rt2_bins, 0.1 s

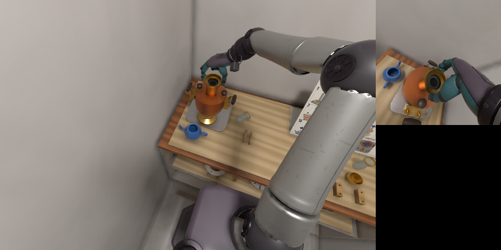R 568 269 311, 1 0 -100, 11 99 0, 70, tips 15 4 125, 24 90 125, 6 89 125, -10 42 56, -22 42 51. Base. Camera 7 178 858, 48 18 -86, 35 -94 0

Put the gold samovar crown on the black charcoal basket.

0 128 128 128 128 128 128 65 128 121 128 128 132 128 128 132 128 128 128 128 128 128 128 128 128 128
